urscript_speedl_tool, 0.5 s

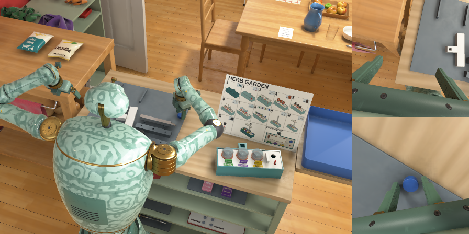R 50 1358 1349, -1 100 2, 45 2 -89, 45. L -499 1164 1286, 14 90 41, 95 -1 -31, 110. Base. Camera 1391, 1 72 70, 100 -2 0

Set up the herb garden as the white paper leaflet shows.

speedl(in_tool([0.000, -0.001, 0.002, 0.00, 0.00, 0.00]), a=5) # right
rq_move(238) # right
speedl(in_tool([0.000, 0.000, 0.000, 0.00, 0.00, 0.00]), a=5) # left
rq_move(0) # left
set_base([0.000, 0.000, 0.000])
